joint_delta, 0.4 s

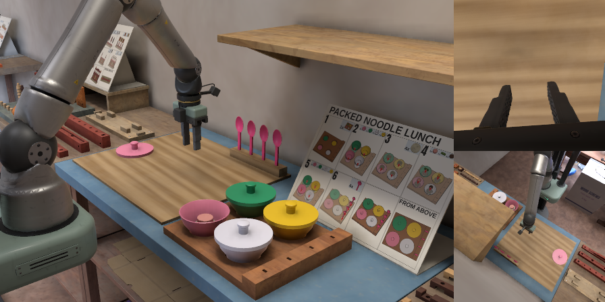R joints -8 34 13 101 -10 45 25, 544 155 134, 1 0 -100, 0 -100 0, 44. Torso joints 499. Base. Camera -239 -1023 650, 57 74 -36, 79 -62 -2

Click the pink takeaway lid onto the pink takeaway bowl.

R390556497413498538598500 B500500500
